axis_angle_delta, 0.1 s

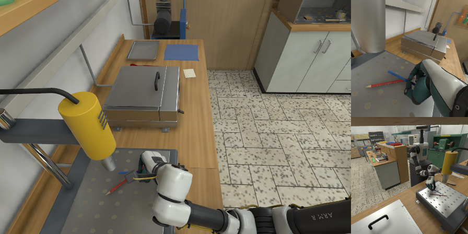R 581 -353 126, 48 0 -87, 20 -97 11, 0, tips 18 37 107, 19 54 108, 6 45 63, -11 43 56, -22 42 51. Camera 432 -49 718, 5 -69 -72, -100 -5 -2

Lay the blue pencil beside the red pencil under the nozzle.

position: 1.7 3.2 -1.0; rotation: 0.34 0.37 0.86 9.3; gripper: 0.0; thumb: 0.1 0.8 -0.4; index: 0.1 -0.7 -0.4; middle: 0.0 0.0 0.0; ring: 0.0 0.0 0.0; little: 0.1 0.0 0.1
